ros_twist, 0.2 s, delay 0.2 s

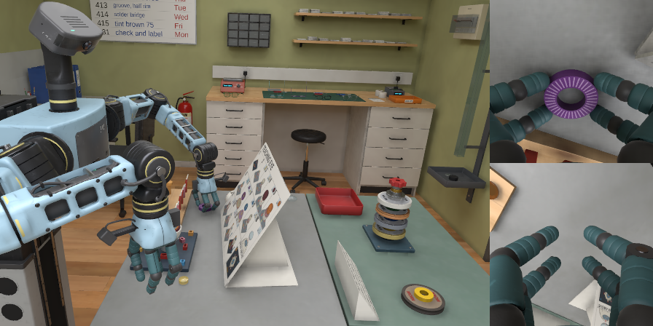R 339 -337 199, 0 0 -100, -64 77 0, 24, tips 19 -20 132, 19 20 131, -19 20 131, -19 -20 131. L 364 329 -6, 1 0 -100, 48 -88 0, 36, tips 19 26 111, 19 -26 111, -19 -26 110, -19 26 111. Base. Camera 493 -916 638, 1 94 -34, 100 0 3

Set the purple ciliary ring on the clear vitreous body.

right_twist: {linear: {x: 0.000, y: 0.000, z: 0.000}, angular: {x: 0.00, y: 0.00, z: 0.00}}
right_gripper: {position: 0.024}
right_thumb: {thumb_x: 0.000, thumb_y: 0.000, thumb_z: 0.000}
right_index: {index_x: 0.000, index_y: 0.000, index_z: 0.000}
right_middle: {middle_x: 0.000, middle_y: 0.000, middle_z: 0.000}
right_ring: {ring_x: 0.000, ring_y: 0.000, ring_z: 0.000}
left_twist: {linear: {x: 0.000, y: 0.000, z: 0.000}, angular: {x: 0.00, y: 0.00, z: 0.00}}
left_gripper: {position: 0.032}
left_thumb: {thumb_x: 0.000, thumb_y: -0.008, thumb_z: -0.002}
left_index: {index_x: 0.000, index_y: -0.018, index_z: 0.003}
left_middle: {middle_x: 0.000, middle_y: -0.020, middle_z: 0.002}
left_ring: {ring_x: 0.000, ring_y: 0.000, ring_z: 0.000}
cmd_vel: {linear: {x: 0.000, y: 0.000}, angular: {z: 0.00}}
